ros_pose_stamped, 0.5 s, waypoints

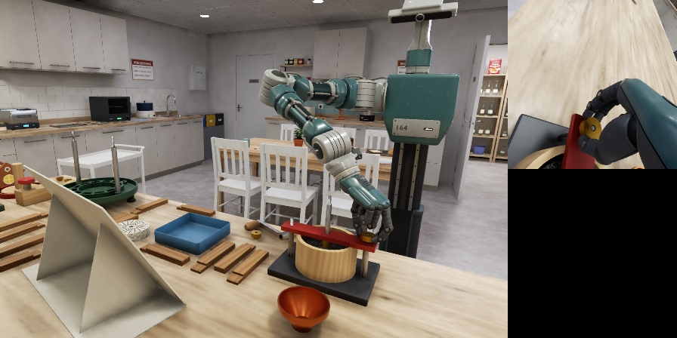R 528 -22 128, 5 1 -100, 22 98 2, 22, tips 15 28 124, 24 63 125, 6 67 125, -10 43 56, -22 41 51. Base. Camera 1244 94 447, -83 -50 -24, -51 86 1
pose: {position: {x: 0.5276, y: -0.0220, z: 0.1283}, orientation: {x: 0.110, y: 0.994, z: 0.006, w: 0.023}}
gripper: {position: 0.0216}
thumb: {thumb_x: 0.0153, thumb_y: 0.0285, thumb_z: 0.1240}
index: {index_x: 0.0241, index_y: 0.0635, index_z: 0.1249}
middle: {middle_x: 0.0060, middle_y: 0.0667, middle_z: 0.1250}
ring: {ring_x: -0.0099, ring_y: 0.0427, ring_z: 0.0562}
little: {little_x: -0.0216, little_y: 0.0415, little_z: 0.0512}
base: {forward: 0.0000, left: 0.0000, turn_left: 0.000}

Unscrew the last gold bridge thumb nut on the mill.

pose: {position: {x: 0.5310, y: -0.0231, z: 0.1289}, orientation: {x: -0.259, y: 0.965, z: 0.021, w: 0.020}}
gripper: {position: 0.0068}
thumb: {thumb_x: 0.0127, thumb_y: 0.0449, thumb_z: 0.1190}
index: {index_x: 0.0226, index_y: 0.0568, index_z: 0.1229}
middle: {middle_x: 0.0059, middle_y: 0.0572, middle_z: 0.1220}
ring: {ring_x: -0.0102, ring_y: 0.0421, ring_z: 0.0562}
little: {little_x: -0.0210, little_y: 0.0407, little_z: 0.0515}
